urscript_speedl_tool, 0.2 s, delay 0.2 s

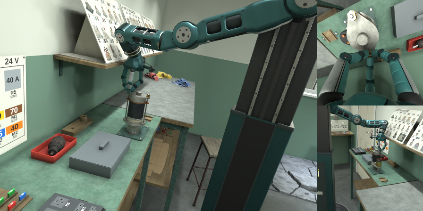R -90 246 931, -7 100 1, -87 -5 -49, 8, tips 0 -12 151, 11 6 152, -11 6 152. Base. Camera 462, 6 31 95, 98 -18 0

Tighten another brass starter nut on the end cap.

speedl(in_tool([-0.004, 0.003, -0.011, 0.01, 0.00, -0.36]), a=5)
rq_move(233)
set_thumb([0.000, -0.012, -0.001])
set_index([0.008, 0.008, -0.003])
set_middle([-0.006, 0.002, 0.002])
set_base([0.000, 0.000, 0.00])
